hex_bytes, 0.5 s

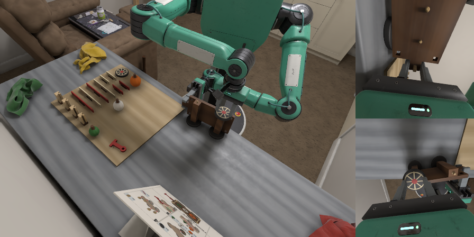R 211 573 514, 2 100 0, -85 1 53, 44. L 73 657 620, -59 0 -81, -1 -100 1, 28. Camera 724, 5 78 63, 100 -6 0

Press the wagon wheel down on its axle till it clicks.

7FB8048E58008008009A67FD8047FB800800800FFF
